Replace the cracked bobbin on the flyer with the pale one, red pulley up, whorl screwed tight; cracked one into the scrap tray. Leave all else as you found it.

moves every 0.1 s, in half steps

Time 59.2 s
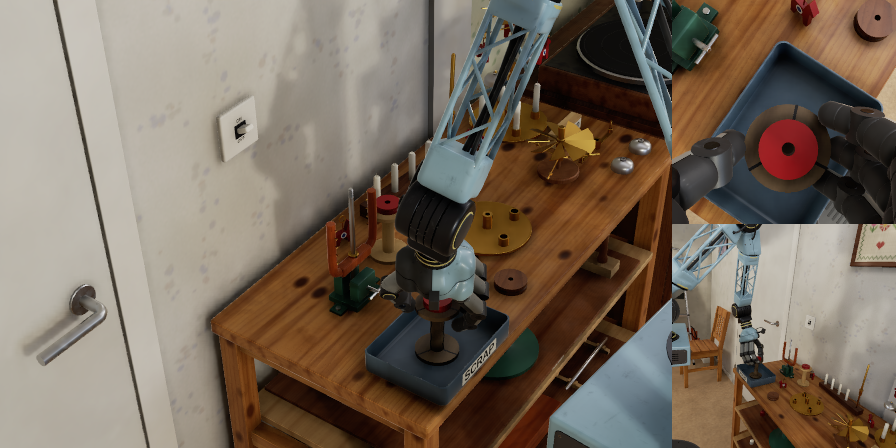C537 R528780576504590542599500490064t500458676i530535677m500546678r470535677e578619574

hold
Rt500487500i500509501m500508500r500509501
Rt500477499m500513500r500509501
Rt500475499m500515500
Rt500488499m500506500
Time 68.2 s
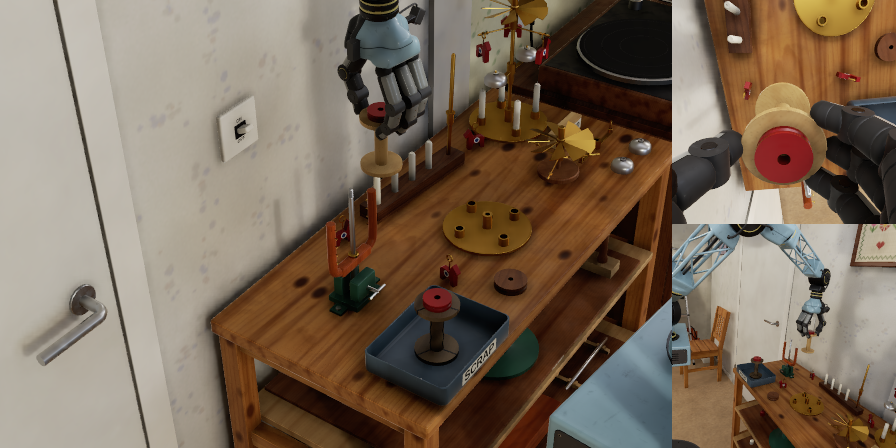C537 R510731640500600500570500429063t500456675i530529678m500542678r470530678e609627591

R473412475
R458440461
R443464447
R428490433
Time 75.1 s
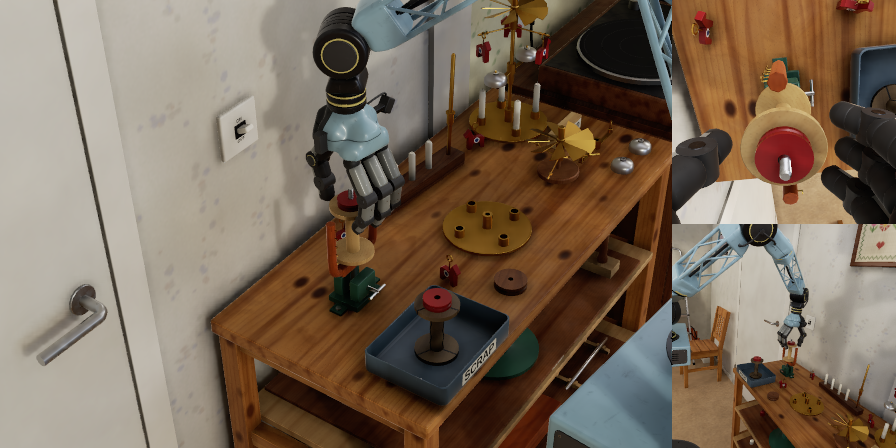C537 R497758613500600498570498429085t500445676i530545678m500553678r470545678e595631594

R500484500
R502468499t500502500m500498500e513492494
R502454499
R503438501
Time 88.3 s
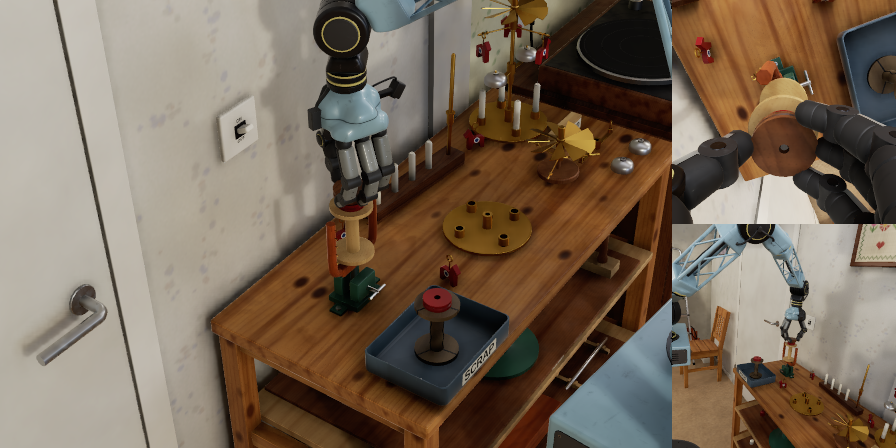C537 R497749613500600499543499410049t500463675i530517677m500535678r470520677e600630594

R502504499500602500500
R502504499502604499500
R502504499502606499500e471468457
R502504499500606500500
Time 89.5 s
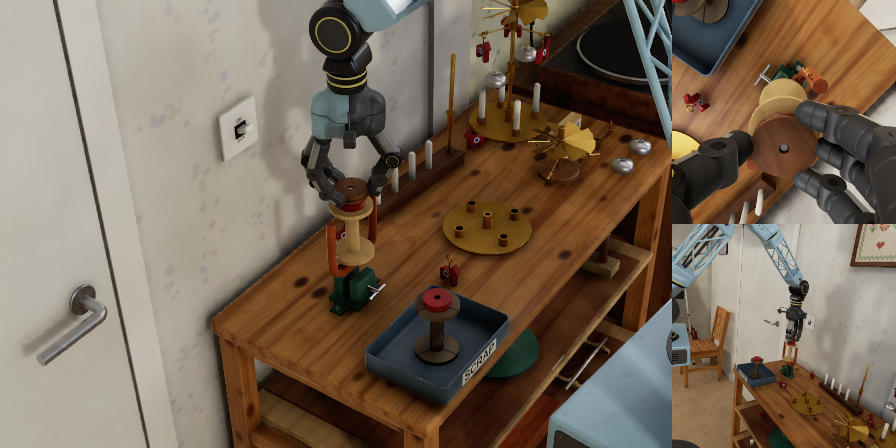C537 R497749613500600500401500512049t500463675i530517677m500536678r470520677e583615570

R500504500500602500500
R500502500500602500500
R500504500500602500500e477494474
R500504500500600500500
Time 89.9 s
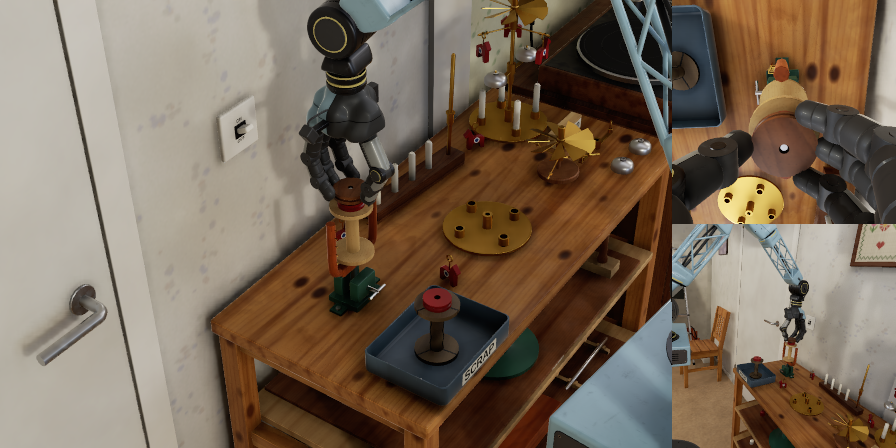C537 R497749613500600500432500573049t500463675i530517677m500536678r470520677e577613564

R500502500500600500500
R500504500499600498500
R500504500500602500500i500492498
R500504500500602500500
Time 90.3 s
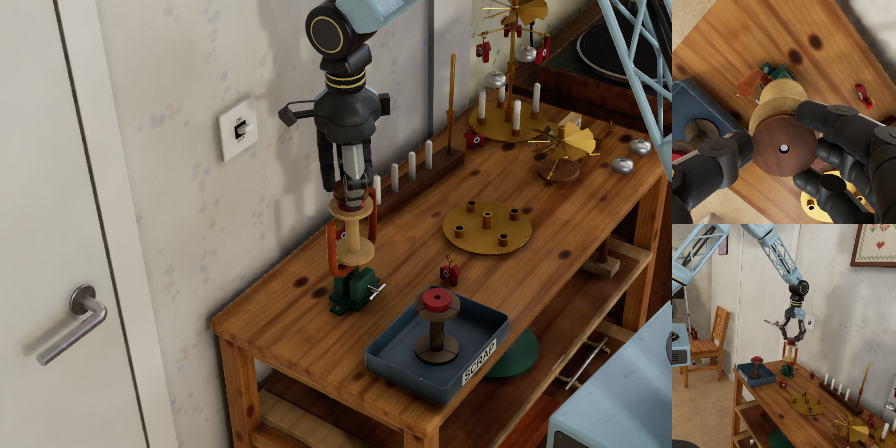C537 R497749613500600501495499600049t500463675i530517677m500536678r470520677e572612558

R500502500500600500500
R500504500498600501500
R502504499498600501500e481498481
R502504499500602500500
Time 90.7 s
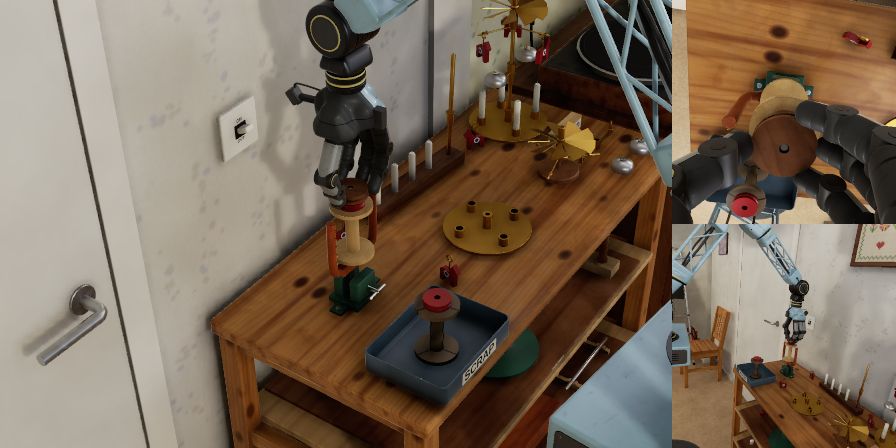C537 R497749613500600500560500580049t500463675i530517678m500535678r470520677e568611553

R502504499500602500500
R502504499500600500500
R502504499498600501500
R502504499498600501500
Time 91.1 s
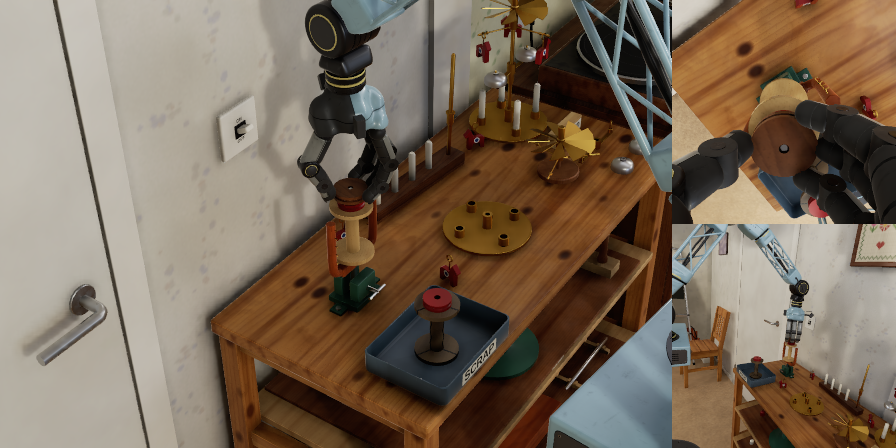C537 R497749614500600500597500523049t500463675i530517678m500536678r470520677e563611549

R502504499500600500500e481502481
R501504497500600500500
R501504497500602500500
R501504497500592500500
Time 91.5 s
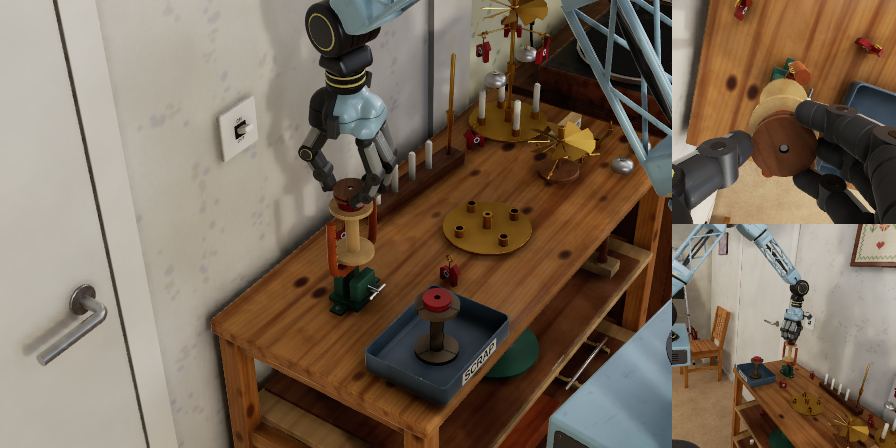C537 R497749614501600500590500456049t500463675i530517678m500535678r470520677e559612544

R501504497500558500500
R502504499501524502500
hold
hold
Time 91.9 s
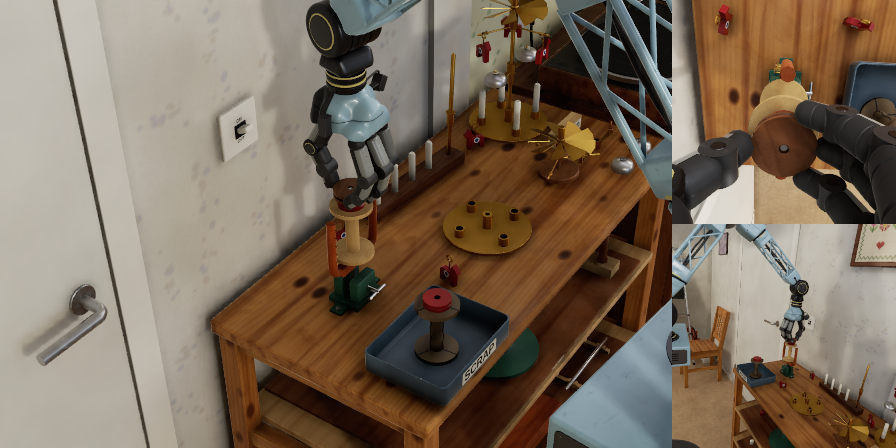C537 R497749614500600500580500441049t500463675i530517678m500535678r470520677e557612542

Rt500494500i500508500m500510500r500508500
Rt500483500i500506499m500512500r500507499
Rt500480499i500506498m500512500r500506498
R499500498t500483499i500507498r500508499
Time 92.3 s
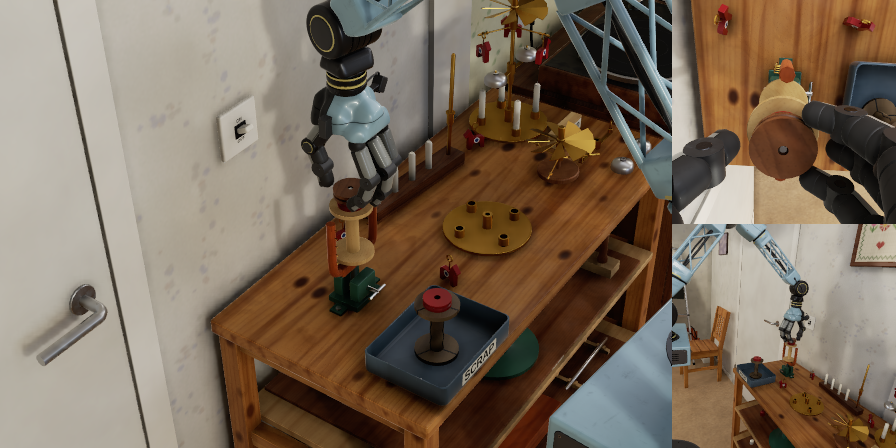C537 R497750613500600500580500441074t500449675i530523676m500546678r470526676e557612542

Rt500498500i500511501m500501500r500508501
Rt500506501i500509502m500498500r500506502
Rt500508501i500505502
hold
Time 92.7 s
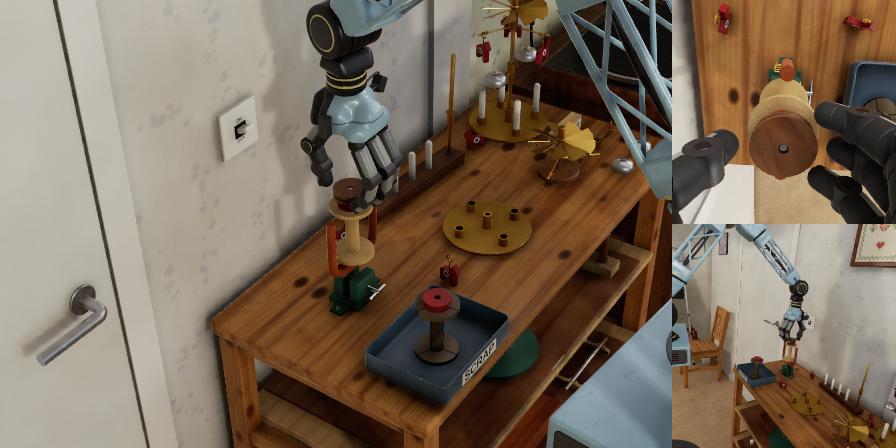C537 R497750613500600500580500441071t500451676i530532678m500546678r470533678e557612542

hold
hold
hold
R500500500500462500500
R500500500499422498500
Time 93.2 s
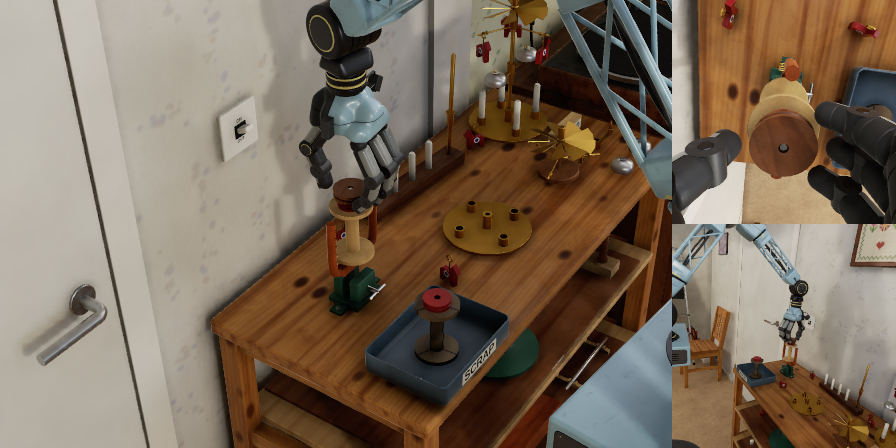C537 R497750613500600500589500454069t500453676i530533678m500545678r470533678e558612543

R501500502499400498500
R501500502500400500500
R500500500500400500500e528496529
R502500499500400500500
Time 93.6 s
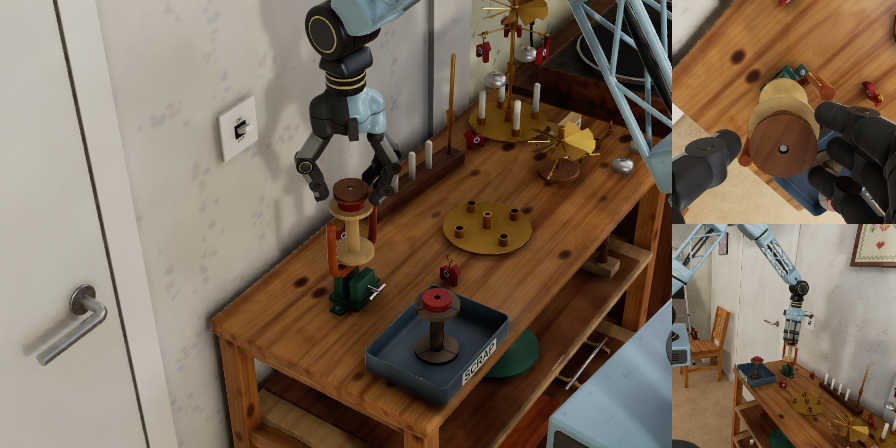C537 R497750613501600500597499523069t500453676i530532678m500545678r470533678e562611548

R500500500500400500500
R500500500500400500500
R500500500500400500500
R500500500498400501500
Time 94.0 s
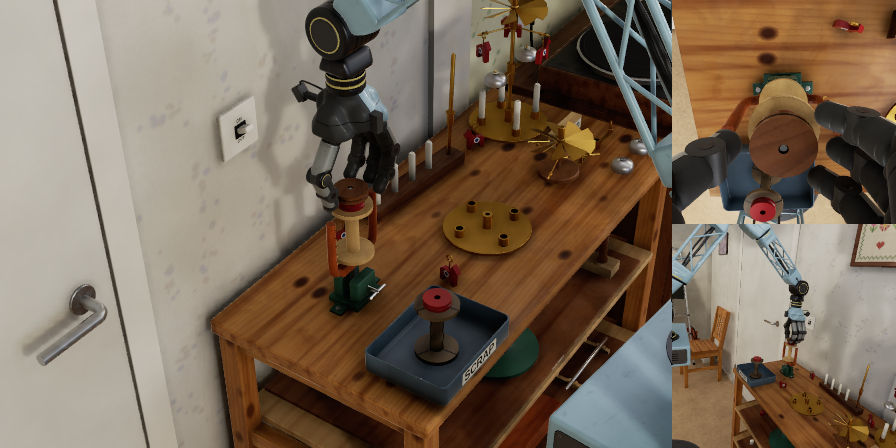C537 R497750613500600501559499580069t500453676i530532678m500545678r470533678e567611552

R500500500498400501500
R500500500500402500500
R502500499500402500500e526504529
R502500499500400500500
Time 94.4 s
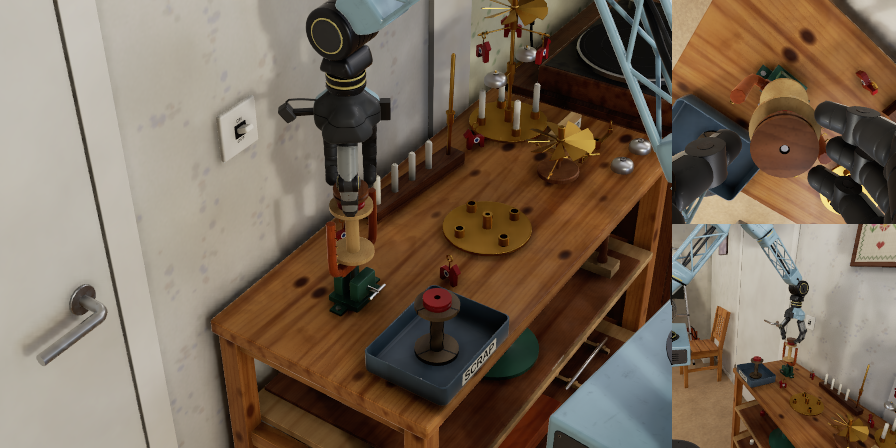C537 R497750613500600500494500600069t500453676i530532678m500545678r470533678e571612557

R501500502500400500500
R500502500500400500500
R500500500500400500500
R502500499500400500500
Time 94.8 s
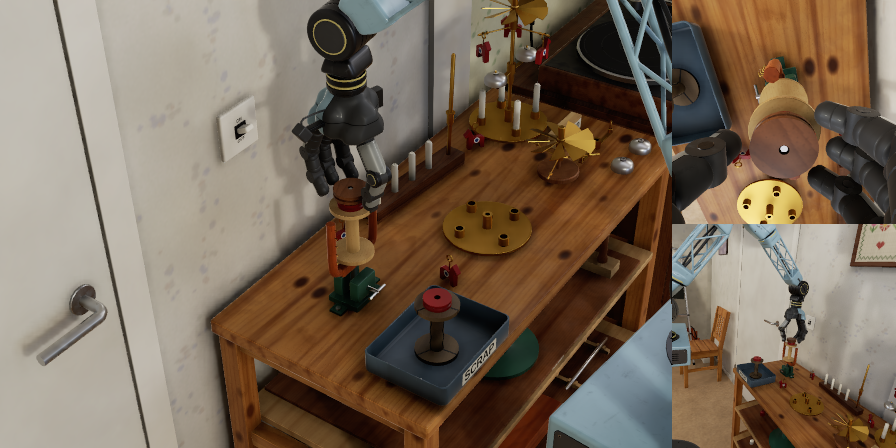C537 R497750613500600500431500572069t500453676i530532678m500545678r470533678e576613563

R500500500500400500500e527510533
R500502500499402498500
R501500502499402498500
R500500500500400500500
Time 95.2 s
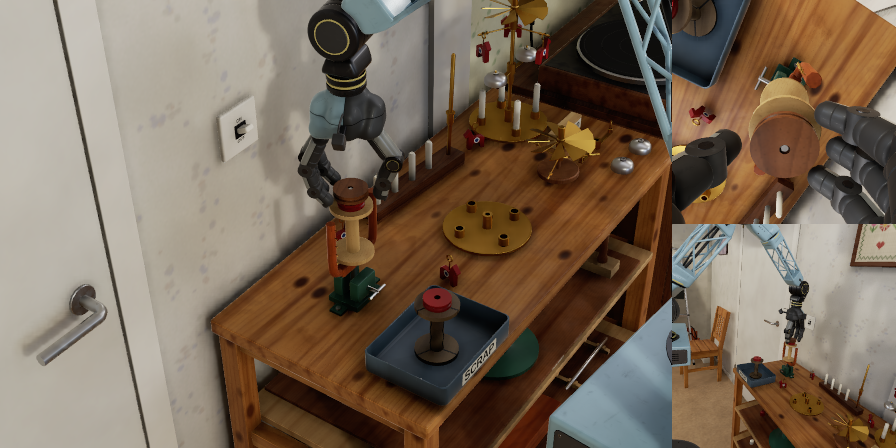C537 R497750613500600500401500511069t500453676i530532678m500545678r470533678e581615569

R500500500500400500500
R500502500500400500500e529518539
R500500500500400500500
R500500500500400500500
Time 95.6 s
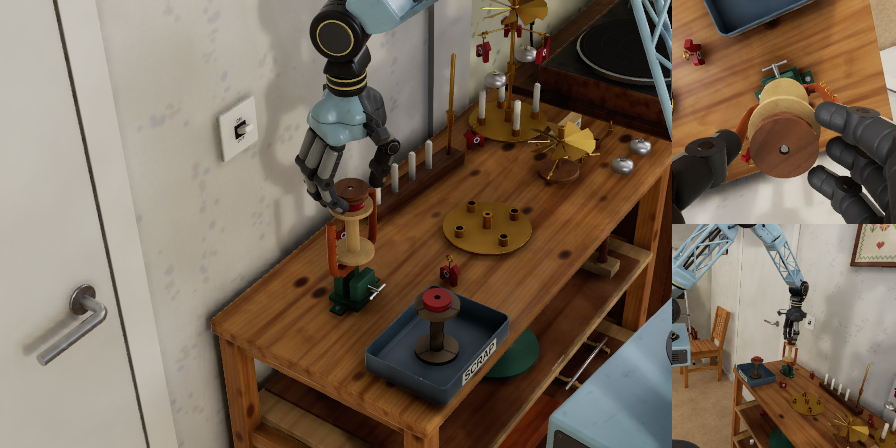C537 R497750613500600500417500444069t500453676i530532678m500545678r470533678e587618576

R500500500500402500500
R498500501500402500500
R500500500499400498500e531528543
R502500499499400498500
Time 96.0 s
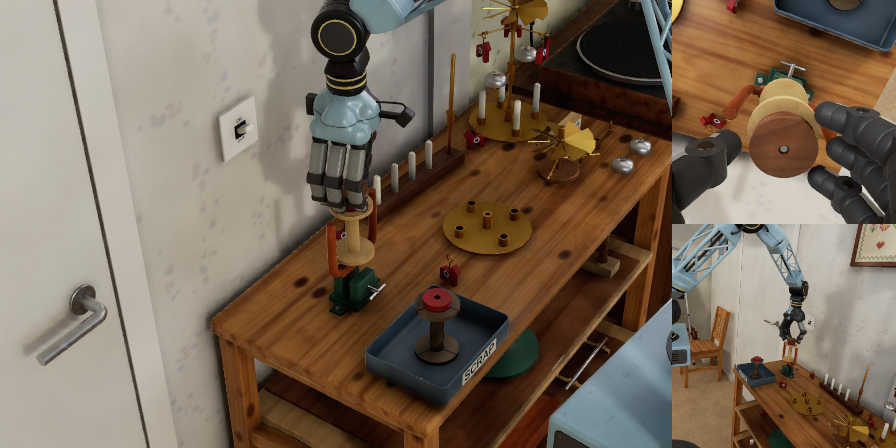C537 R497750613500600500472500404069t500453676i530532678m500545678r470533678e592622583

R501502502500400500500
R501502502500400500500
R500500500500400500500
R500502500500400500500e527538544
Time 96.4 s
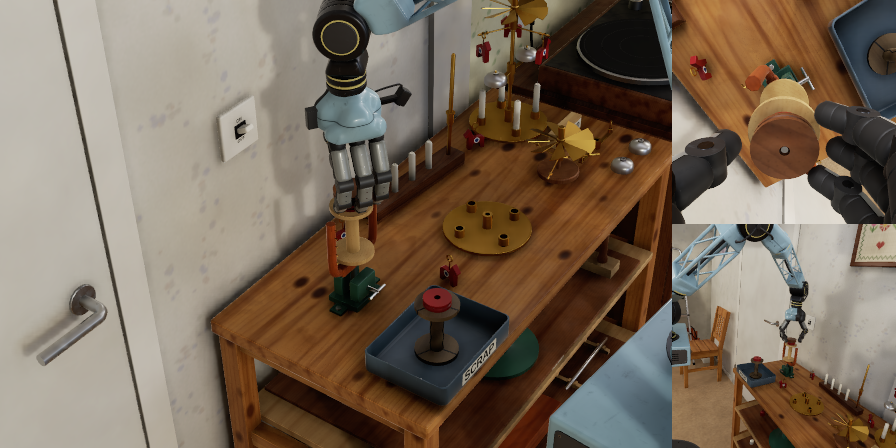C537 R497750613500600500541500409069t500453676i530532678m500545678r470533678e598628592

R500502500500402500500
R500500500500402500500
R499500498500400500500
R499500498500406500500e522544537
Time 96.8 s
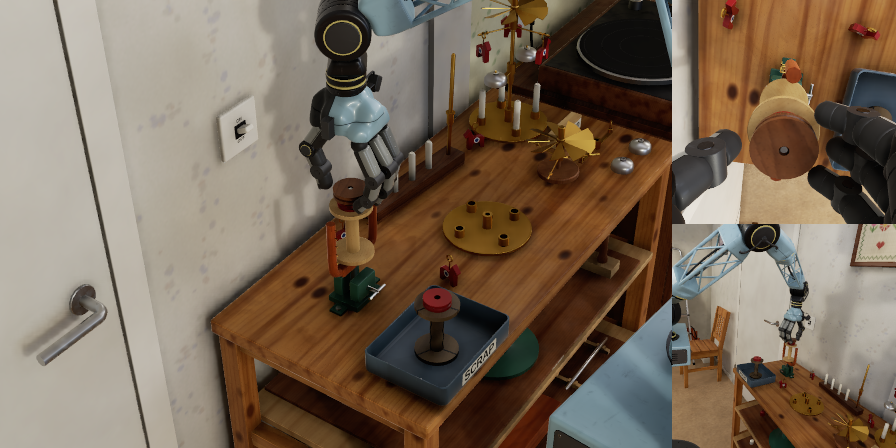C537 R497750613500600500590500456069t500453676i530532678m500545678r470533678e603636600

R500502500500440500500
R500500500500476500500
hold
hold
